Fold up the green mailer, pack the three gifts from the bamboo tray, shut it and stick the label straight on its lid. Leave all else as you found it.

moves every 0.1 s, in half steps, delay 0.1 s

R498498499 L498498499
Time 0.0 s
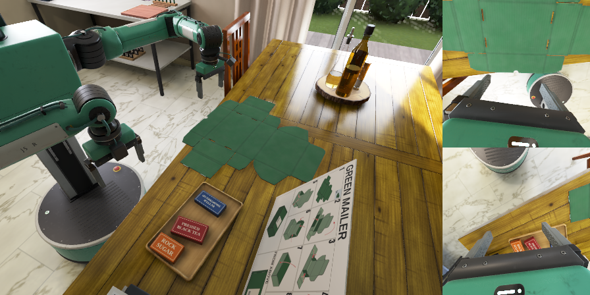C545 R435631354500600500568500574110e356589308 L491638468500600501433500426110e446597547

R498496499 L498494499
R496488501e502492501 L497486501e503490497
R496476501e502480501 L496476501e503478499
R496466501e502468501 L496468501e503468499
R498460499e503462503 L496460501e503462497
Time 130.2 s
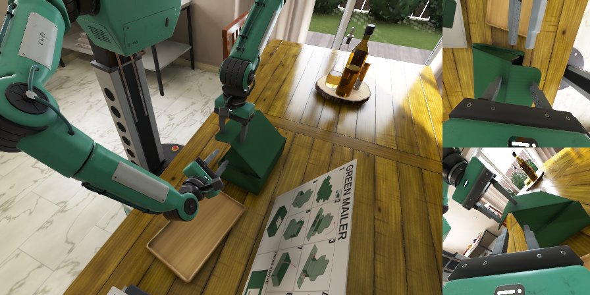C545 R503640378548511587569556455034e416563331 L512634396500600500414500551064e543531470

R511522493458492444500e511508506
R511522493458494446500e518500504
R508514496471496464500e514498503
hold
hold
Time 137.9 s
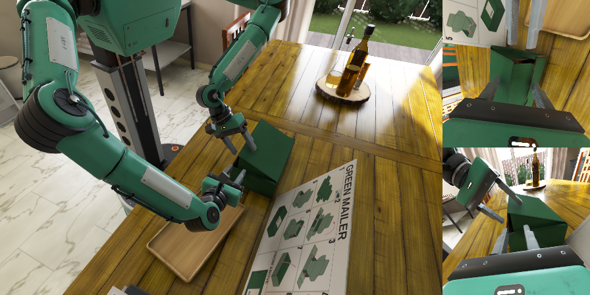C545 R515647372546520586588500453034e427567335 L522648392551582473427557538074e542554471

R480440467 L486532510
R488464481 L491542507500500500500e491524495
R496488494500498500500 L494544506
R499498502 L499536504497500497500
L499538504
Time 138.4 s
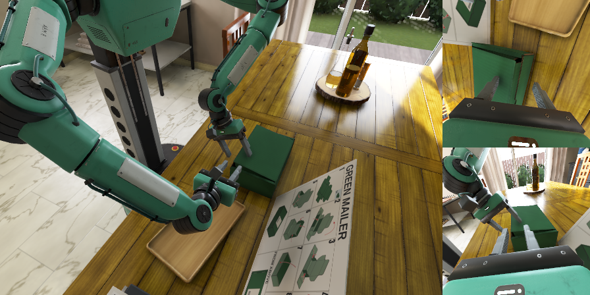C545 R511636365545521587589500454034e422558331 L519655394544587477423549541076e542559471

L499538504503500503500
hold
hold
hold
hold
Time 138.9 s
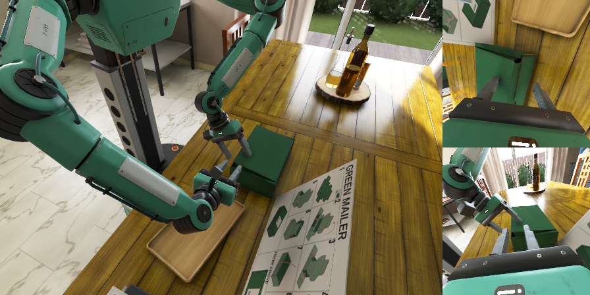C545 R511636365545521587589500454034e422559331 L519656394549583474426556538077e540560470

L498534506508502514500
R503500499
R503500497
hold
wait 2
L495502507
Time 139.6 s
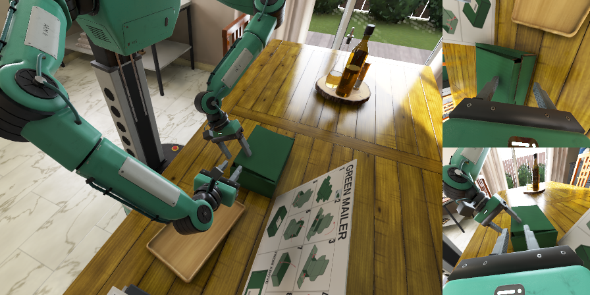C545 R511636365545521587589500454034e422559331 L519656394550583474427556538077e540560469

L492472510
R499498502 L496444522e525456524
L500426534e530444530
L503426539e527448531
L506436536e524456532
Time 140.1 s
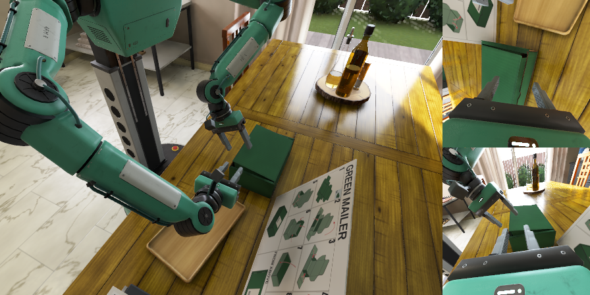C545 R512636364545521587589500454034e422559331 L519646397545586476424551541074e545552474

L506462524e513472517
hold
hold
hold
L502530501
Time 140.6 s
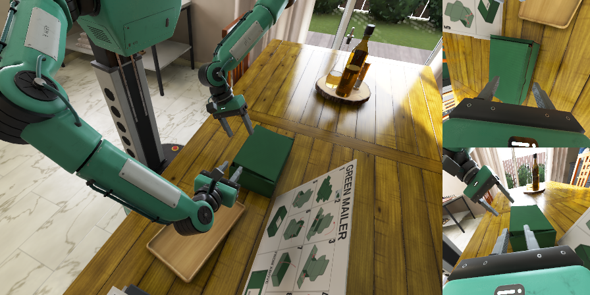C545 R512636365545521587589500454034e422559331 L520638402544587477424550541074e548546478

L507564498
L510580495500498500500
L510572495
L504544499e490528492
hold
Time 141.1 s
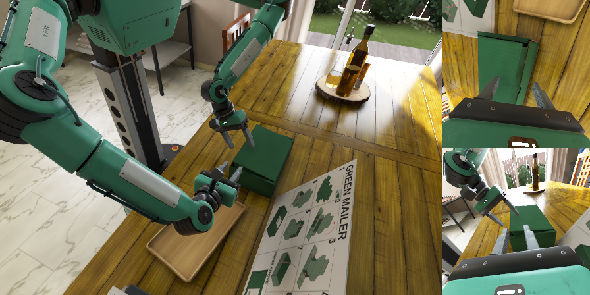C545 R512636365545521587589500454034e422559331 L522653401544587477423550540074e546557476

hold
hold
L499500502
L499504502
L497508501
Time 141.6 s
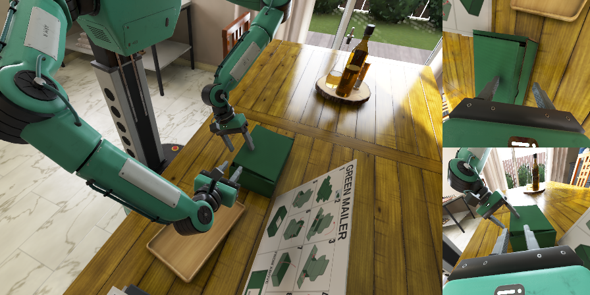C545 R512636365545521587589500454034e422559331 L522655401544587477423550540074e545557476

L497512503
L497516503
L497520503501500503500
L497524503
L499498502501500503500
